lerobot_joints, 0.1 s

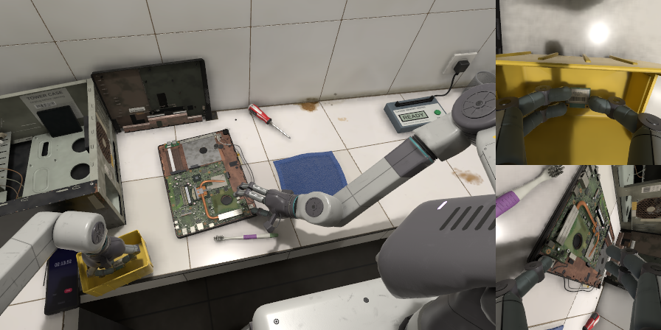R joints 102 21 -138 116 -16 -41 117, 477 100 65, 52 63 -58, 36 45 82, 71, tips 0 -44 145, 12 44 147, -12 44 147. L joints 22 95 -41 109 -94 62 -59, 385 468 26, 0 0 -100, 22 -97 0, 22, tips 0 21 129, 12 -16 130, -12 -21 132. Torso joints 223. Camera 77 196 892, 53 -12 -84, -21 -98 1
{"right_j1.pos": 101.6, "right_j2.pos": 20.8, "right_j3.pos": -138.3, "right_j4.pos": 116.1, "right_j5.pos": -15.5, "right_j6.pos": -40.7, "right_j7.pos": 117.3, "right_grip.pos": 56, "right_thumb_x.pos": 0.0, "right_thumb_y.pos": -43.8, "right_thumb_z.pos": 145.2, "right_index_x.pos": 11.5, "right_index_y.pos": 43.9, "right_index_z.pos": 146.6, "right_middle_x.pos": -11.5, "right_middle_y.pos": 43.9, "right_middle_z.pos": 146.6, "left_j1.pos": 22.1, "left_j2.pos": 95.3, "left_j3.pos": -41.2, "left_j4.pos": 109.2, "left_j5.pos": -94.3, "left_j6.pos": 62.1, "left_j7.pos": -59.5, "left_grip.pos": 18, "left_thumb_x.pos": 0.0, "left_thumb_y.pos": 20.6, "left_thumb_z.pos": 129.1, "left_index_x.pos": 11.5, "left_index_y.pos": -15.8, "left_index_z.pos": 129.8, "left_middle_x.pos": -11.5, "left_middle_y.pos": -21.3, "left_middle_z.pos": 131.6, "t1.pos": 222.6}

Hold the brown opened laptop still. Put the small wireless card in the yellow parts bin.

{"right_j1.pos": 100.9, "right_j2.pos": 20.9, "right_j3.pos": -138.3, "right_j4.pos": 115.5, "right_j5.pos": -16.3, "right_j6.pos": -40.7, "right_j7.pos": 117.6, "right_grip.pos": 68, "right_thumb_x.pos": 0.0, "right_thumb_y.pos": -58.8, "right_thumb_z.pos": 144.5, "right_index_x.pos": 11.5, "right_index_y.pos": 44.0, "right_index_z.pos": 146.7, "right_middle_x.pos": -11.5, "right_middle_y.pos": 44.0, "right_middle_z.pos": 146.7, "left_j1.pos": 21.6, "left_j2.pos": 93.9, "left_j3.pos": -41.5, "left_j4.pos": 108.2, "left_j5.pos": -95.8, "left_j6.pos": 61.6, "left_j7.pos": -59.3, "left_grip.pos": 6, "left_thumb_x.pos": 0.0, "left_thumb_y.pos": 17.8, "left_thumb_z.pos": 127.4, "left_index_x.pos": 11.5, "left_index_y.pos": -15.9, "left_index_z.pos": 130.1, "left_middle_x.pos": -11.5, "left_middle_y.pos": -15.3, "left_middle_z.pos": 128.8, "t1.pos": 222.3}
